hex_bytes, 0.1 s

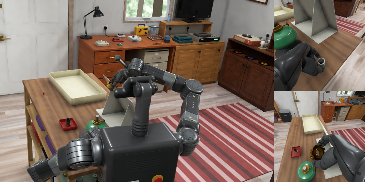R -64 696 1546, -54 84 1, 2 0 100, 50, tips 16 14 124, 24 79 125, 6 80 126, -10 43 56, -22 42 51. L -1 1009 1381, 55 84 4, 7 0 -100, 12, tips 15 -27 124, 16 -65 125, 6 -43 73, -10 -40 65, -21 -39 59. Base. Camera 1049, 4 42 91, 99 -10 0

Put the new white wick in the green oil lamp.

800800800800800800A168008008008008008008008008008008008008008008008208027C9800800800FFF8027E67F98038157FA8017FE7EE8008017F08057FF7EA800800800
